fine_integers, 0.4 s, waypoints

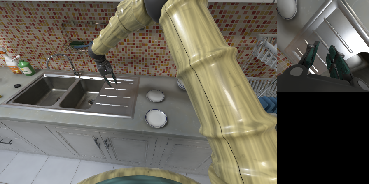R 775 172 1016, 7 -22 -97, -41 88 -23, 33. Base. Camera 134 -2 1495, 74 -1 -67, -2 -100 0
77500,17247,101558,-6598,30279,-3547,3340,0,0,0

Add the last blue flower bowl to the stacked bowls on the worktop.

77476,17265,101578,-6597,30266,-3563,3340,-2,0,-2361
